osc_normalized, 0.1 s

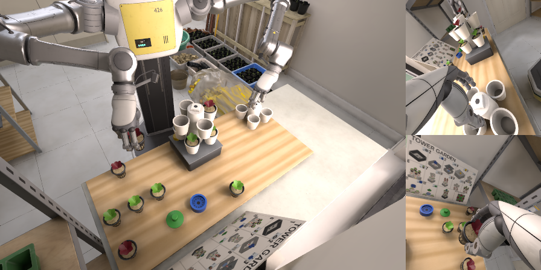R 622 -184 262, 0 0 -100, 93 -38 0, 39, tips 14 22 134, 26 78 135, 6 77 135, -11 46 60. L 469 391 128, 0 0 -100, -53 84 0, 75, tips 11 -5 134, 26 -96 135, 7 -97 136, -11 -43 71. Camera 1094 -166 795, -59 27 -76, 38 92 3

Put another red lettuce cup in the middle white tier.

[-0.039, 0.129, 0.054, -0.001, -0.006, 0.017, 0.52, 0.000, 0.000, 0.000, 0.000, 0.000, 0.000, 0.000, 0.000, 0.000, 0.000, 0.000, 0.000, 0.000, 0.000, 0.000, 0.000, 0.000, 0.000, -0.45, 0.000, 0.000, 0.000, 0.000, 0.000, 0.000, 0.000, 0.000, 0.000, 0.000, 0.000, 0.000]
